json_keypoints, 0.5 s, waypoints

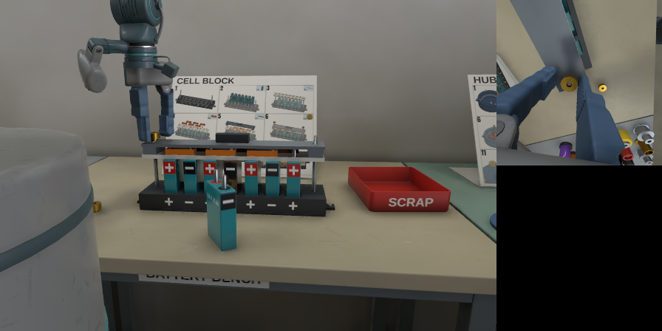R 473 -158 952, -1 0 -100, -64 77 0, 37. Base. Camera -311 -275 1079, 96 -11 -25, -12 -99 -1
{"arm": {"points": [473.8, -157.2, 1071.5, 491.1, -179.5, 951.5, 454.7, -135.7, 951.6]}, "base": [0.0, 0.0, 0.000]}

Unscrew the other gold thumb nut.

{"arm": {"points": [490.2, -155.7, 1071.6, 476.7, -180.2, 951.5, 502.9, -129.7, 951.7]}, "base": [0.1, -0.1, 0.000]}
